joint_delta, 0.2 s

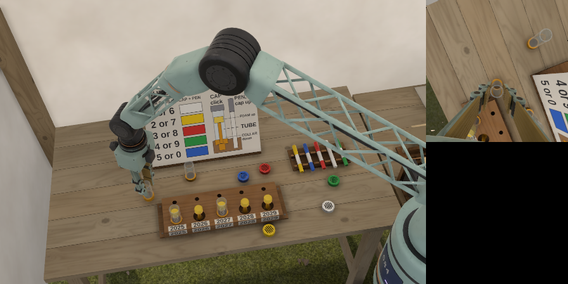R joints 30 61 79 0 41 0, 836 -464 93, 0 0 -100, -50 -87 0, 34. Torso joints 290. Base. Camera 656 580 1540, -4 -64 -77, -99 14 -6

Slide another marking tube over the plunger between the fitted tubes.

R498459533499511500492 B500500500
